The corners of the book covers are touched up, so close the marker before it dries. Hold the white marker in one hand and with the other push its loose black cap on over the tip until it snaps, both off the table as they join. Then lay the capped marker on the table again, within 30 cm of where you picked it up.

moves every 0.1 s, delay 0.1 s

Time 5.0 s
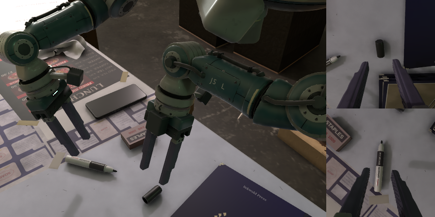C541 R455634374533594489469500405038e475570419 L494634354476594475572500431042e551575334

R499507500e499511501 L500506500e499510498
hold
hold
hold
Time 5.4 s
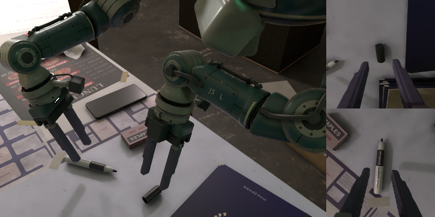C541 R455637374533594489468500405038e475573419 L494636354476594475572500431042e551578333

hold
R503509500 L499510499
R505518499 L499519498
R506524499 L499525498
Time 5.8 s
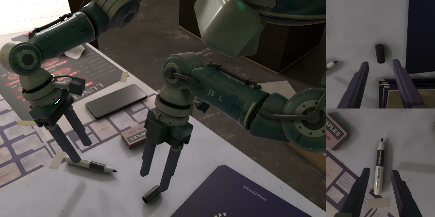C541 R456640374533594489469500405038e476574418 L493640354476594475572500431042e551579334

R505523499 L498525498
R504518500 L497519498
R502511499 L499511499
R501506500 L500505500
